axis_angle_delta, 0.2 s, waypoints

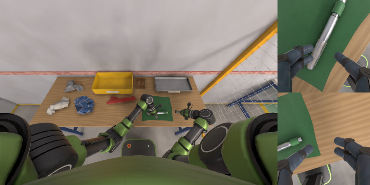R 367 -361 115, 34 -4 -94, -25 -97 -5, 42, tips 0 -30 146, 12 29 147, -12 28 147. L 388 -144 64, 16 -24 -96, -91 -40 -5, 42, tips 0 30 145, 12 -29 147, -12 -29 147. Base. Head 0 58. Camera 101 -2 881, 53 0 -85, 0 -100 0

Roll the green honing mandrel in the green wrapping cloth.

right position: -1.0 1.5 -2.0; rotation: 0.40 0.87 -0.27 1.7; gripper: 4.2; thumb: 0.0 0.0 0.0; index: 0.0 -0.1 0.0; middle: 0.0 -0.1 0.0
left position: -1.0 2.5 0.0; rotation: 0.10 0.30 0.95 17.9; gripper: 4.3; thumb: 0.0 0.1 0.0; index: 0.0 0.0 0.0; middle: 0.0 0.0 0.0
base: 0.0 0.0 0.0
